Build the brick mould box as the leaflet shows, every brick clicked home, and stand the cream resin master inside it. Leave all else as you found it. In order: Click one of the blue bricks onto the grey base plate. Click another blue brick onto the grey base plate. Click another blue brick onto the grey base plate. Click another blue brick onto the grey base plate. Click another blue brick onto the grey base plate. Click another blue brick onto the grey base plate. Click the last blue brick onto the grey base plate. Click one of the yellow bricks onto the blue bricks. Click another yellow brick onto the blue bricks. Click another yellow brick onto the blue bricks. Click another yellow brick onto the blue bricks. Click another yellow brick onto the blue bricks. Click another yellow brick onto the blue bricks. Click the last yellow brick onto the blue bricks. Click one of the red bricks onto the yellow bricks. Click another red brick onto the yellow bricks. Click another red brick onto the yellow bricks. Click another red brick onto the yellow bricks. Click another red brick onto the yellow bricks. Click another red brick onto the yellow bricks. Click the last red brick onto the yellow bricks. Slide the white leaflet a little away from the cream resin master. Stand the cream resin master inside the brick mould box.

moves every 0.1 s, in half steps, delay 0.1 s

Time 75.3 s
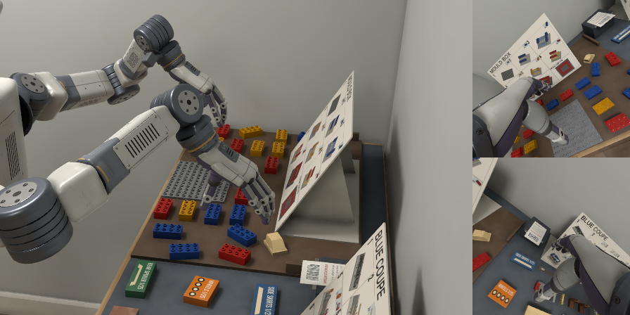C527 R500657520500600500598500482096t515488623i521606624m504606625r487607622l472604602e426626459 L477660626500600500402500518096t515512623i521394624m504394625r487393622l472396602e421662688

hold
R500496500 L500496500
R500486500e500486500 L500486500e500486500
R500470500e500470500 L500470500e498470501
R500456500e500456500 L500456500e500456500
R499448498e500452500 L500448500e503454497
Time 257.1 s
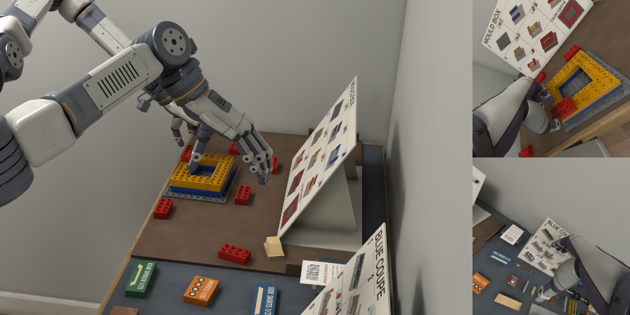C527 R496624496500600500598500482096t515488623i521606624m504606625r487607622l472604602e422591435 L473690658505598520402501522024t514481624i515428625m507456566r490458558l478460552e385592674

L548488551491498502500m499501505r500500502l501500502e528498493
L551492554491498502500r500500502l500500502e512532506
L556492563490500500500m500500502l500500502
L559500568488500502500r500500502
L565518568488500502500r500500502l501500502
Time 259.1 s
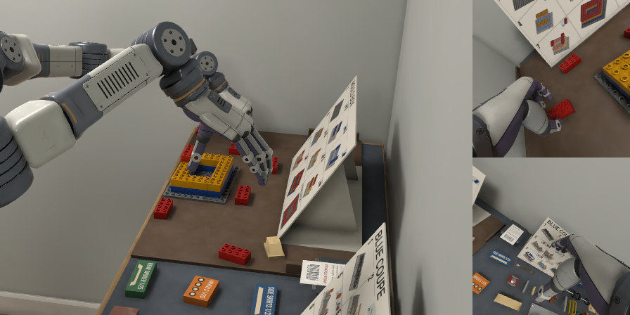C527 R496624496500600500598500482096t515488623i521606624m504606625r487607622l472604602e422591435 L503701691500600500402500520028t515483624i515424625m506457574r490460566l478461559e407639666

L500534500t500497500i500503500
L502526499t500498500
L500514500t501488498i501512498m500500498r500500499l501500499
Lt500496500i500504500m499500500r500501500l501500500
Lt500497500i500503500m499500500r500500501
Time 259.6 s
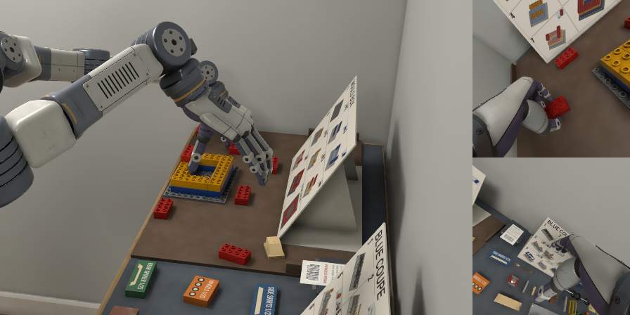C527 R496624496500600500598500482096t515488623i521606624m504606625r487607622l472604602e422591435 L503707691500600500402500520018t516477623i516431624m506457574r490460566l479461559e409642664

Lt500499500i500502500m500500501r500500501
Lt501483496i502517495m501500498r500499498l500500498
Lt502470490i504529489m501500497r500500497
Lt503467488i505532487m500500497l500500497
Lt503467488i505532487m500500497r500500497l501500497
L500498500m500500497r500500497
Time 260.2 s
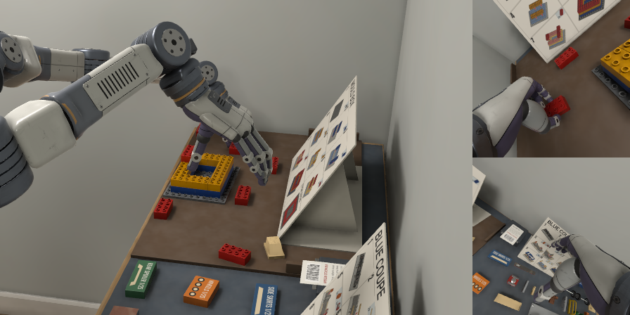C527 R496624496500600500598500482096t515488623i521606624m504606625r487607622l472604602e422591435 L503707691500600500402500520013t515474623i515434624m507457571r490460564l479461557e408642664

L500472500t503468488i505530487m500500497r500500497l501499498
L502440499t503471489i503527489m500500497r500500497l500500498
L497428484t504475492i502523492m500500497l500500498
L490436459t504478493i502521493m500500497r500499497l500500498
L485438433t503482495i503517495m500500497l500499498
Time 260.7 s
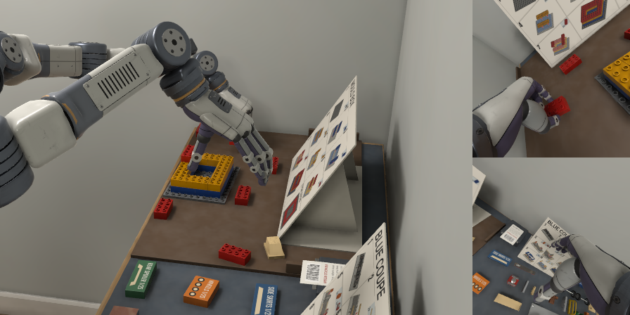C527 R496624496500600500598500482096t515488623i521606624m504606625r487607622l472604602e422591435 L503698691500600500402500520014t515474624i515434625m507457567r490460560l479460554e406638667

L481436415t502485496i502515496
L478450405t502486496i501514496m500499498r499499498
L478472402498502501500t501486497i501513496l500499499
L480490401t501485496i501515495
L481502405t501482495i502518494m500499499r500498499
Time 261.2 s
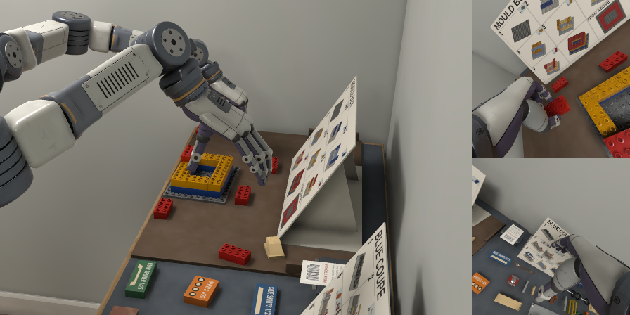C527 R496624496500600500598500482096t515488623i521606624m504606625r487607622l472604602e422591435 L499685670500600501402500520015t516474624i516433625m507456563r490459557l479459552e395622674

L483510421t502481495
L487510439t502479494i503519494
L492514465
L496522485
L499520498t501480494
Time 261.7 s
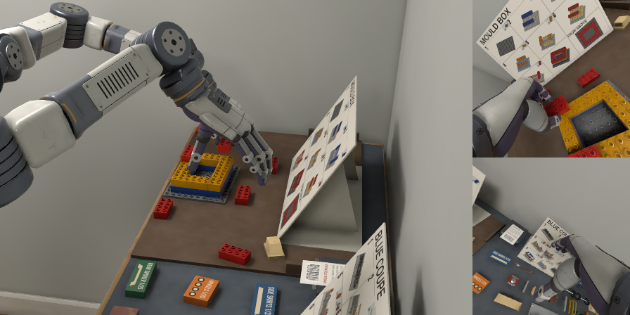C527 R496624496500600500598500482096t515488623i521606624m504606625r487607622l472604602e422591435 L495687652500600500402500521015t516474624i515434625m507455562r490457556l478458551e394618674

hold
hold
hold
L502506496500502500500
L502516493498504501500
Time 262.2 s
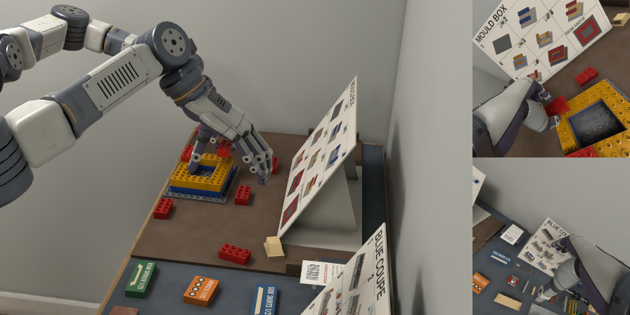C527 R496624496500600500598500482096t515488623i521606624m504606625r487607622l472604602e422591435 L495690652500600500402500521015t516474624i515434625m507455562r490457556l478458551e394620674

L501524494
L500524500
L500522500
L501516502
L502510509
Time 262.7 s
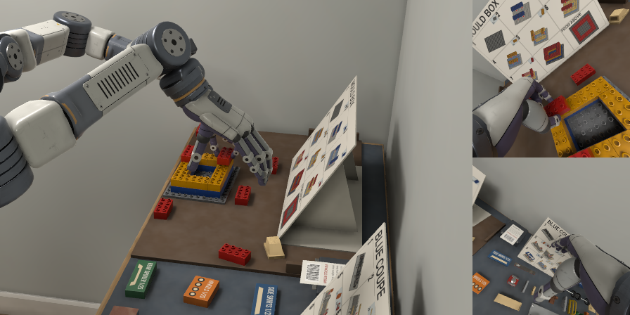C527 R496624496500600500598500482096t515488623i521606624m504606625r487607622l472604602e422591435 L495695651499600499403499522015t516474624i515434625m507455562r490457556l478458551e395624674

L503504513
L497504503
L491504489
L495506491
L501508502t502477493i504523492m500500501
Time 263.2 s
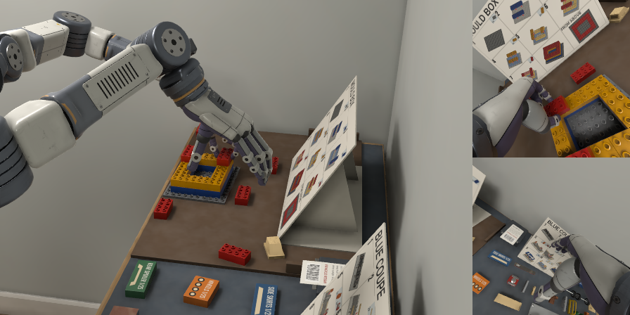C527 R496624496500600500598500482096t515488623i521606624m504606625r487607622l472604602e422591435 L495695651500600500403500522015t515474624i515433625m507455562r490457556l478458551e395624674

L503510503t503468488i506531487
L503516503t503467487i506532486
L501528502501500502500t503465486i506533485
L501538502
L501538502
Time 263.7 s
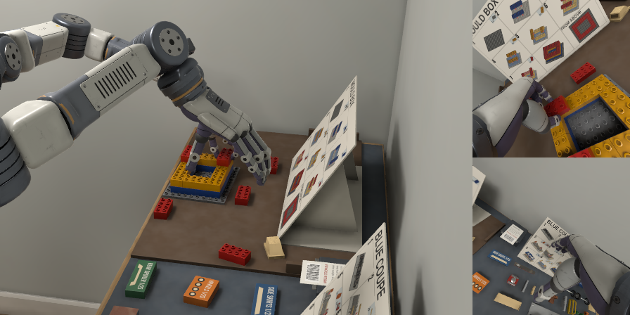C527 R495623496500600500598500482096t515488623i521606624m504606625r487607622l472604602e422591435 L495696651500600500402500522014t516474624i516435624m507455563r490457556l478458551e395625673

hold
hold
L501522502500502503500t502473491i503525491
L501512502t501490498i501509498
L501506502t500501500i501499500
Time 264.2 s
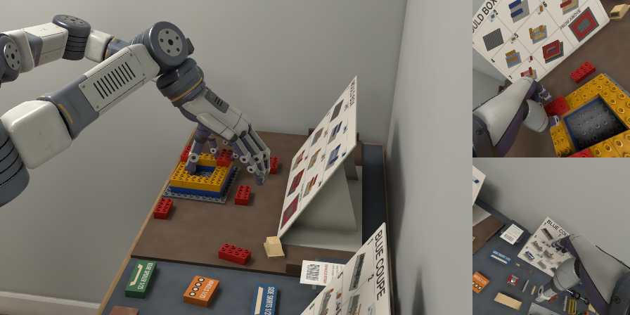C527 R495624496500600500598500482096t515488623i521606624m504606625r487607622l472604602e422591435 L495697651500600500403500522015t515475624i515435624m507455563r490457556l478458551e395626673

L501496502t500503500i501497500
L498476501t500504500i501495500
L503454500t500507500i500491501m500501505r500502504l500502504
L518454506t499506500m500500506r500501503l500501503
L536468512500498500500t499503500m500500506r500502507l501502506
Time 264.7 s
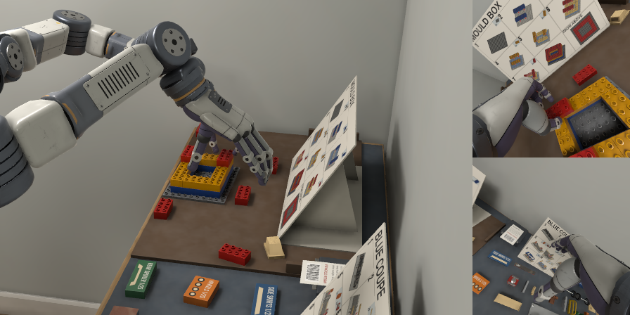C527 R496624496500600500598500482096t515488623i521606624m504606625r487607622l472604602e422591435 L496691652499600500403499523025t516481624i516427625m507456566r490458558l478459553e395623674

L556484522500496500500i499498500m500500506r500500504
L571492528500494500500r500500504l500500503
L577498528500494500500m500501504r500500502l500500502
L578504527500494500500r500500502l500500502
L575526527502494499500
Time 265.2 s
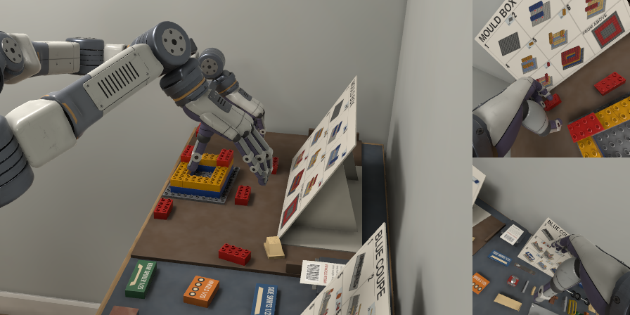C527 R496624496500600500598500482096t515488623i521606624m504606625r487607622l472604602e422591435 L511688658499600499402499519028t515483624i515424625m507456573r490459564l478460558e405636668

L572548527502496499500r500500502
L562550522502496499500r500501501
L547540517r500501501
L524532511
L507526505
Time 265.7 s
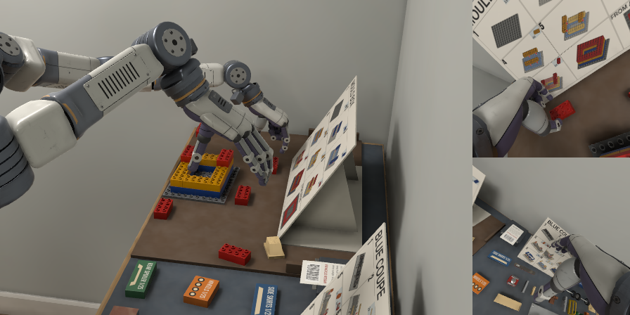C527 R496624496500600500598500482096t515488623i521606624m504606625r487607622l472604602e422591435 L527697663499600499401499516028t515483624i515424625m507456574r490460566l479461559e423645654

L498516501
hold
hold
hold
L501514502
